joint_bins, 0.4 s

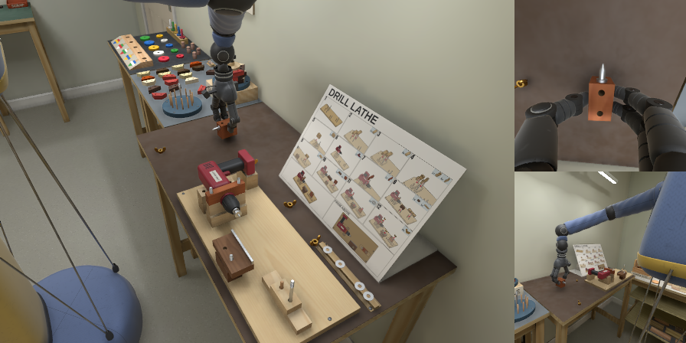R joints 82 25 -112 91 -65 -8 66, 749 -88 63, 0 0 -100, -1 100 0, 31, tips 0 -27 176, 15 27 178, -15 27 178. Torso joints 938. Base. Camera 244 -1098 749, 41 66 -63, 85 -53 0

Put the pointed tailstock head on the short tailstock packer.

141 151 135 154 116 133 151 27 128 128 128 128 128 128 128 128 128 128 128 128 128
